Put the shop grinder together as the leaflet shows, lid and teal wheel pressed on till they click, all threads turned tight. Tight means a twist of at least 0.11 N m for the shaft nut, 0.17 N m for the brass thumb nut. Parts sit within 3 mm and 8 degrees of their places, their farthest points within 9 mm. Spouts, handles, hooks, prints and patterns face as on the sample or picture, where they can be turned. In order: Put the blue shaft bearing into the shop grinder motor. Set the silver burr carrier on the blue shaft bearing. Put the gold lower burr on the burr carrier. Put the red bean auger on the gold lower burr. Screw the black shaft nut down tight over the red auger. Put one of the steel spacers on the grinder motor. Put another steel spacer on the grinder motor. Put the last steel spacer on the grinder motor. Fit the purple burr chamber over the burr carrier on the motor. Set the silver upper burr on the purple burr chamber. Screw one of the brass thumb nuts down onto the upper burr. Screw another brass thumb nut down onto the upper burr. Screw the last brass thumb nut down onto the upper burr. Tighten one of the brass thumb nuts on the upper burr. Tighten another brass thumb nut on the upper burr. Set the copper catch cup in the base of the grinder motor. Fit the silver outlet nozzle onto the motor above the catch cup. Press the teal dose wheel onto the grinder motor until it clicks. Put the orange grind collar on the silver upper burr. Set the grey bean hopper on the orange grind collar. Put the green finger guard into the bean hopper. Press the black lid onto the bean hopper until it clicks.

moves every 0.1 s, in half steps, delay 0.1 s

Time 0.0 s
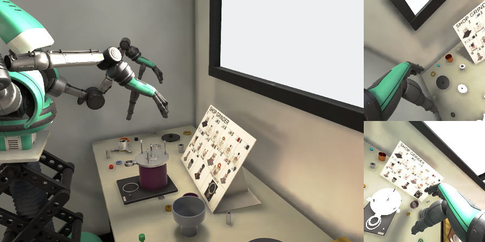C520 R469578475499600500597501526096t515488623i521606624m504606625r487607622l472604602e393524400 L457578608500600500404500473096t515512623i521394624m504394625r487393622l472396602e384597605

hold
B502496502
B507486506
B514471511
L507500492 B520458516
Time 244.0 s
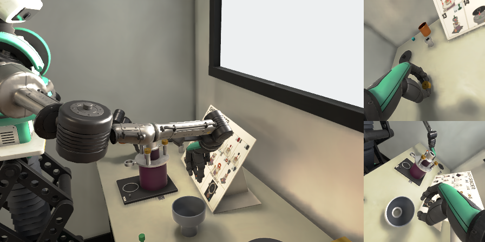C520 R508615439499600499463501593030t514524624i524569625m506569626r490540566l478539559e454549373 L448653565500600500420500440018t515471624i524438625m506438625r491459558l479460552e345587559

L506462466500538500500t500490497i499505498m500506497l500499499
L506464466500540500500r500499499
L506466466498540499500i499504499e503466534
L505466467498540499500t499489497m500505498r500498499
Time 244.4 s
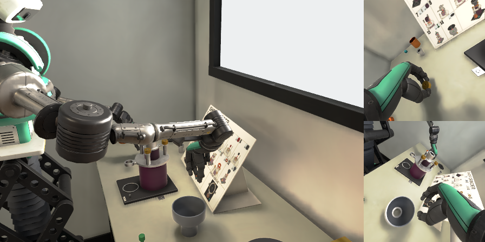C520 R508615439499600499463501593030t514524624i524569625m506569626r490540566l478539559e454549373 L449645558500600501407500462017t515471624i524439625m506438625r490459557l478458551e344582564

L505466467499540502500
L504464464499540502500
L506464466500540500500
L506466466498540499500
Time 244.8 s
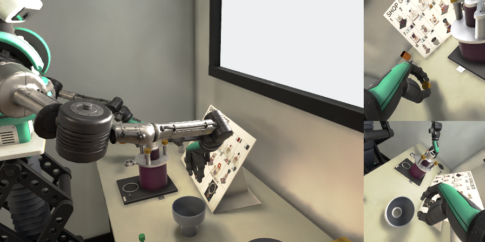C520 R508615439499600499463501593030t514524624i524569625m506569626r490540566l478539559e454549373 L450638551500600501401500490018t514471624i524439625m506438625r490457556l478458551e345576570

L506466466500540500500
L504464464500540500500
L506464466500540500500
L506466466497540500500
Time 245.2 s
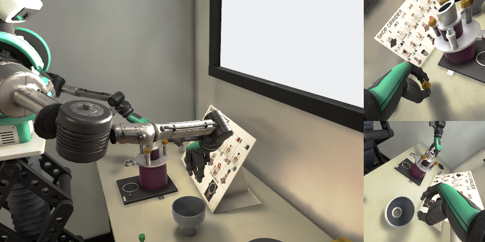C520 R508615439499600499463501593030t514524624i524569625m506569626r490540566l478539559e454549373 L451632544500600501402500518018t514471624i524439625m506438625r490457556l478458551e348571574

L506466466497540500500
L504466464500540500500
L504466464500540500500
L504466464500540500500
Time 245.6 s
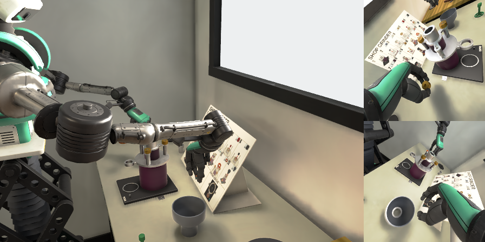C520 R508615439499600499463501593030t514524624i524569625m506569626r490540566l478539559e454549373 L453625537500600501411500545018t514471624i524439625m506438625r490457556l478458551e352569576

L506464466500540500500
L506464466500540500500
L506466466499540502500
L506466466499540502500
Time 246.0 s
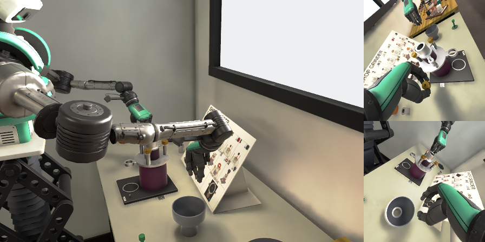C520 R508615439499600499463501593030t514524624i524569625m506569626r490540566l478539559e454549373 L454618529501600501427500569018t514471624i524439625m506438625r490457556l478458551e359569575

L506466466500540500500
L504468464500538500500
L504470464500538500500
L506472466500540500500
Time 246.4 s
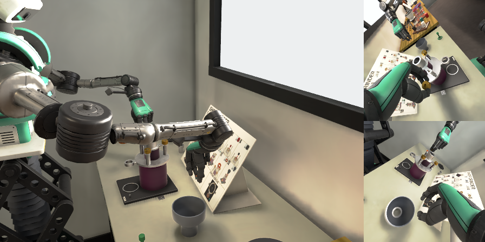C520 R508615439499600499463501593030t514524624i524569625m506569626r490540566l478539559e454549373 L455611522500600501449500586018t514471624i524439625m506438625r490457556l478458551e367569574

L506474466500540500500
L506480466499538502500
L505486467499536502500
L503496471500532500500
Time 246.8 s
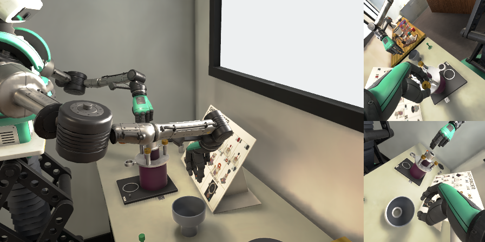C520 R508615439499600499463501593030t514524624i524569625m506569626r490540566l478539559e454549373 L456606515500600500475500597018t514471624i524439625m506438625r490457556l478458551e377570570

L503506479500526500500
L502516486500516500500
L501520493500508500500
L500516497
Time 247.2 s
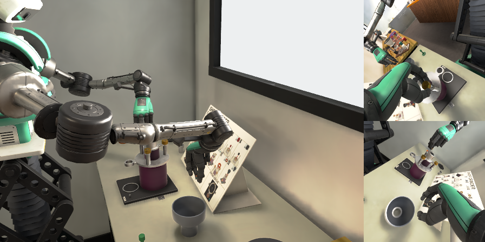C520 R508615439499600499463501593030t514524624i524569625m506569626r490540566l478539559e454549373 L457607510500600500493500600018t514471624i524439625m506438625r490457556l478458551e383570567

hold
hold
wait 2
L499502502t501490498m500507497
L499506502
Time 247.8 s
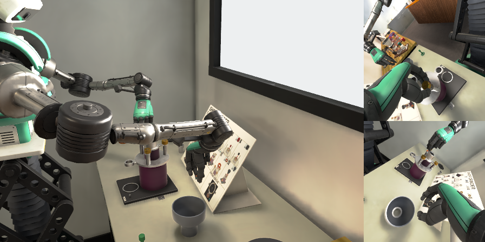C520 R508615439499600499463501593030t514524624i524569625m506569626r490540566l478539559e454549373 L457609510500600500495500600018t514471624i524439625m506438625r490457556l478458551e383571566

L499510502
L498512499
L498512499
L500512500
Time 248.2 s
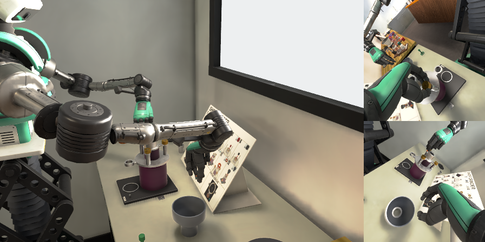C520 R508615439499600499463501593030t514524624i524569625m506569626r490540566l478539559e454549373 L457611510500600500494500600018t515471624i524439625m506438625r490457556l478458551e383572566

L500512500
L498512499
L498510499
L499506502
